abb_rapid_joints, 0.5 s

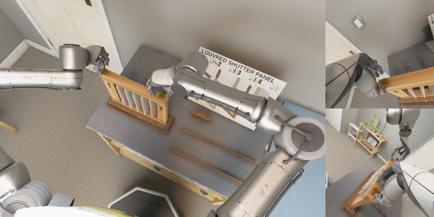R joints 97 54 -80 111 112 -49 -14, 580 -4 336, 1 -1 -100, 5 100 -1, 33, tips 15 26 134, 26 76 136, 6 76 135, -11 44 71. L joints 110 77 -110 125 64 -58 88, 641 267 334, 0 -1 -100, -99 -13 1, 34, tips 15 -26 134, 26 -75 135, 7 -75 135, -11 -44 71. Torso joints 736. Base. Camera 184 -133 1100, 40 12 -91, 26 -97 -2
T_ROB_R: MoveAbsJ [97.5,53.6,-79.6,111.1,112.4,-48.6,-13.7], vmax, fine, tool0;
T_ROB_R: g_MoveTo 33.2;
T_ROB_R: Set_thumb [14.6,26.3,134.1];
T_ROB_R: Set_index [25.7,75.6,135.8];
T_ROB_R: Set_middle [6.4,75.8,135.2];
T_ROB_R: Set_ring [-10.6,43.6,71.0];
T_ROB_L: MoveAbsJ [109.7,76.8,-110.4,125.0,63.8,-58.0,88.0], vmax, fine, tool0;
T_ROB_L: g_MoveTo 33.5;
T_ROB_L: Set_thumb [14.5,-25.8,133.8];
T_ROB_L: Set_index [26.0,-75.5,135.1];
T_ROB_L: Set_middle [7.1,-75.5,135.4];
T_ROB_L: Set_ring [-10.6,-43.6,71.0];
Set_torso [735.5];
Set_base [0.0,0.0,0.0];

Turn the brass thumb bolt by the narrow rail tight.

T_ROB_R: MoveAbsJ [89.4,43.2,-66.4,92.9,127.6,-76.0,-57.2], vmax, fine, tool0;
T_ROB_R: g_MoveTo 33.3;
T_ROB_R: Set_thumb [14.6,26.6,134.1];
T_ROB_R: Set_index [26.2,75.9,135.7];
T_ROB_R: Set_middle [6.4,75.5,135.2];
T_ROB_R: Set_ring [-10.7,43.7,70.8];
T_ROB_L: MoveAbsJ [110.2,66.4,-109.4,122.8,70.8,-81.5,123.3], vmax, fine, tool0;
T_ROB_L: g_MoveTo 33.4;
T_ROB_L: Set_thumb [14.4,-25.8,133.7];
T_ROB_L: Set_index [26.0,-75.3,135.0];
T_ROB_L: Set_middle [7.0,-75.7,135.3];
T_ROB_L: Set_ring [-10.6,-43.7,70.8];
Set_torso [736.7];
Set_base [0.0,-0.2,0.0];
